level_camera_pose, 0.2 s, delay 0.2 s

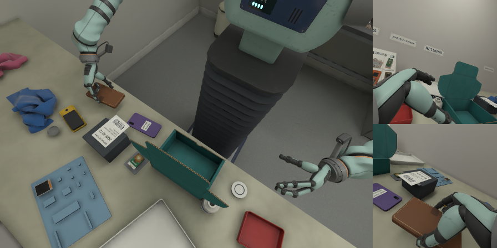R -284 572 429, 39 90 -19, -43 0 -90, 45, tips 12 0 105, 13 79 106, 5 37 56. L 281 464 113, -88 35 33, 44 28 86, 81, tips 13 10 103, 18 -89 104, 3 -89 105. Base. Camera 638, 5 88 47, 100 -6 0
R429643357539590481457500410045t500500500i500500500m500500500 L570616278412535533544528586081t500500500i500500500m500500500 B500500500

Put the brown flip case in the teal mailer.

R429642357540590481457500410030t501511501i500491501m500501497
